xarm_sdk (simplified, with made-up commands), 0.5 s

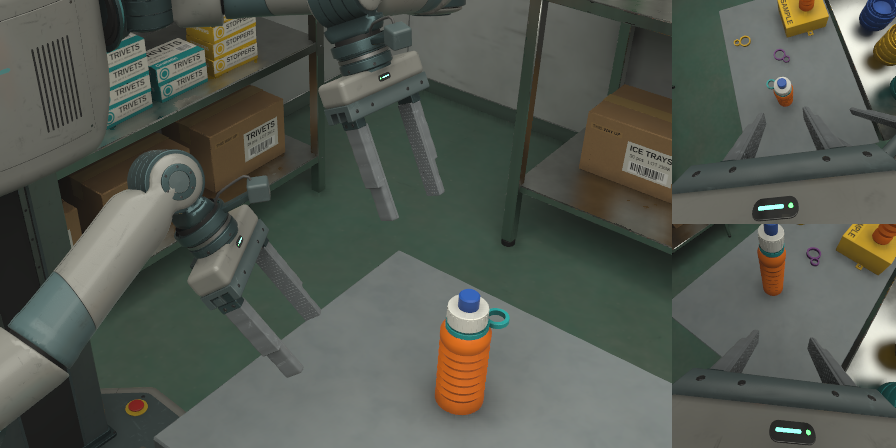R 576 55 121, 48 31 -82, 52 -85 -2, 92. L 615 214 266, 48 -4 -88, -9 -100 0, 70. Camera 1194 -548 908, -55 60 -58, 74 68 0
right.set_servo_cartesian([575.8, 54.8, 121.2, -178.9, -34.9, 30.8])
right.set_gripper_position(609)
left.set_servo_cartesian([615.1, 214.2, 266.0, 179.9, -28.5, -5.0])
left.set_gripper_position(464)

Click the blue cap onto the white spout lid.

finish()
